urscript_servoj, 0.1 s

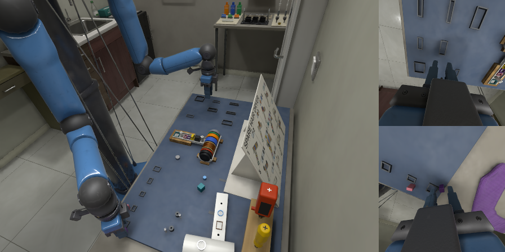R joints 39 -3 101 0 -98 -79, 345 -427 889, 0 0 -100, 65 -76 0, 30. L joints 10 0 109 0 -109 -10, 424 274 953, 0 0 -100, -1 -100 0, 22. Torso joints 806. Base. Camera 691 -586 1566, -31 67 -68, 93 35 -8
servoj([0.6755, -0.0481, 1.7555, 0.0016, -1.7105, -1.3766]) # right
rq_move(174) # right
servoj([0.1688, -0.0027, 1.9056, 0.0007, -1.9015, -0.1781]) # left
rq_move(195) # left
set_torso([0.806])
set_base([0.000, 0.000, 0.0000])

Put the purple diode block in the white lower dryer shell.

servoj([0.6757, -0.0485, 1.7205, 0.0018, -1.6741, -1.3767]) # right
set_base([0.000, 0.000, -0.0002])
